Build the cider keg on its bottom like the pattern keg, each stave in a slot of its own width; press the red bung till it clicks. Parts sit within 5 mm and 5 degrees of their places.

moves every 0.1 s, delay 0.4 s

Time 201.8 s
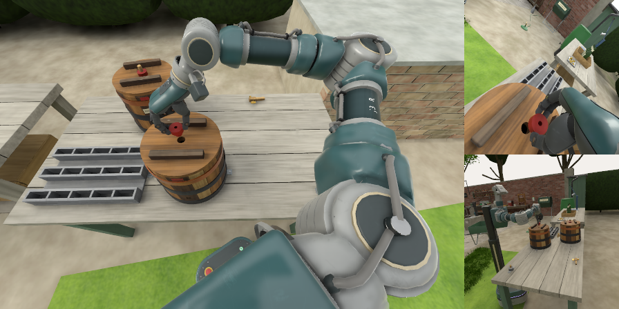C559 R460588327500600500402500479030t515523624i524568625m506569625r490543556l478542551e564549335 E469558

hold
hold
hold
R499507497
R499513495
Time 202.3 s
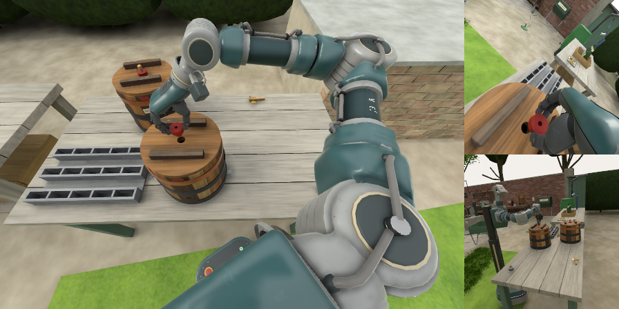C559 R460588327500600500402500479031t515523624i524568625m506569625r490543556l478542551e565549335 E469558

R500513496
R500508498
hold
hold
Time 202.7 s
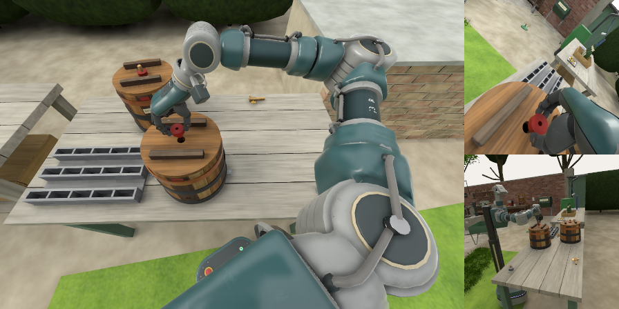C558 R460590327500600500402500479031t515523624i524568625m506569625r490543556l478542551e565550335 E469558

hold
hold
R500503498500500501500
R500506498
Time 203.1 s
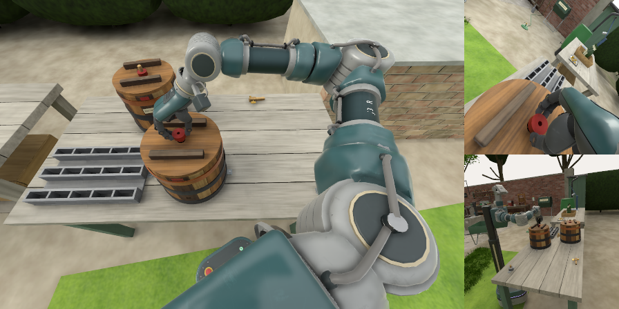C559 R461593326500600500402500480031t515523624i524568625m506569625r490543556l478542551e565551335 E469558

R500507498
R499506498
R499507498
R499508498
hold
R500502499t502516496i498492498
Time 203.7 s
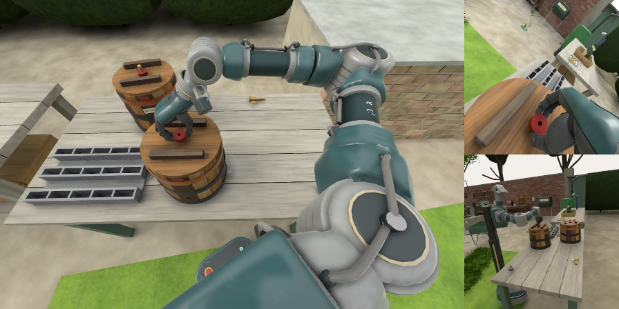C559 R461595326499600500402499480031t515523624i524568625m506569625r490543556l478542551e566552334 E469558

Rt503518496i498491498m500493498
Rt503520495i498490497m500492497
Rt502516496i499492498m500493498
R500501498t500505499i500497499m500498499
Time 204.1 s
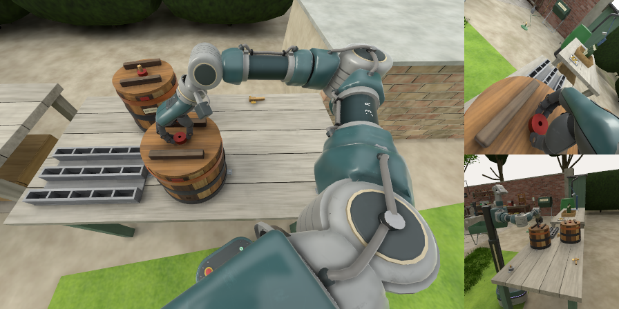C558 R460597326499600500402499480031t515523624i524568625m506568625r490543556l478542551e565554334 E469558

Rt499499500i500501500m500501500
R500500498t499499500i500501500m500502500
R500499498t500498500i500502500m500502500
R500495498t500498500i500502500m500502500
